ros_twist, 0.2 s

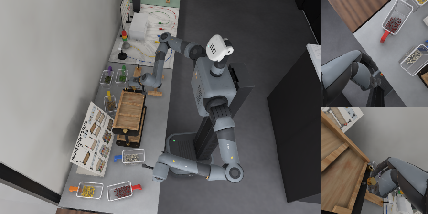R 508 -220 249, -4 -31 -95, 93 -37 8, 11, tips 17 28 123, 25 65 125, 6 45 64, -14 43 56. L 404 370 210, -15 -74 -65, -14 -64 76, 23, tips 16 -27 124, 25 -67 124, 6 -67 125, -13 -40 67. Base. Camera 488 742 1462, -10 -54 -84, -99 12 5

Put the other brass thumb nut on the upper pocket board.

right_twist: {linear: {x: 0.004, y: 0.022, z: -0.016}, angular: {x: 0.00, y: 0.00, z: 0.00}}
right_gripper: {position: 0.000}
right_thumb: {thumb_x: 0.000, thumb_y: 0.000, thumb_z: 0.000}
right_index: {index_x: 0.000, index_y: 0.000, index_z: 0.000}
right_middle: {middle_x: 0.000, middle_y: 0.000, middle_z: 0.000}
right_ring: {ring_x: 0.000, ring_y: 0.000, ring_z: 0.000}
left_twist: {linear: {x: 0.000, y: 0.000, z: 0.000}, angular: {x: 0.00, y: 0.00, z: 0.00}}
left_gripper: {position: 0.023}
left_thumb: {thumb_x: 0.000, thumb_y: 0.000, thumb_z: 0.000}
left_index: {index_x: 0.000, index_y: 0.000, index_z: 0.000}
left_middle: {middle_x: 0.000, middle_y: 0.000, middle_z: 0.000}
left_ring: {ring_x: 0.000, ring_y: 0.000, ring_z: 0.000}
cmd_vel: {linear: {x: 0.000, y: 0.000}, angular: {z: 0.00}}
